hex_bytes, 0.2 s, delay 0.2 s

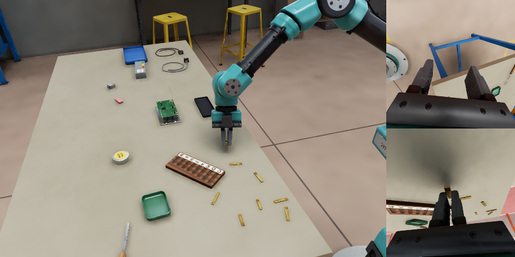R 83 625 825, -1 93 -37, 100 -1 -4, 8. L 284 514 262, -31 94 -14, -95 -30 9, 59. Camera 668, -3 57 82, 100 5 0

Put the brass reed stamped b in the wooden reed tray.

72163E7D489581795CFFF8008008008008008005E0
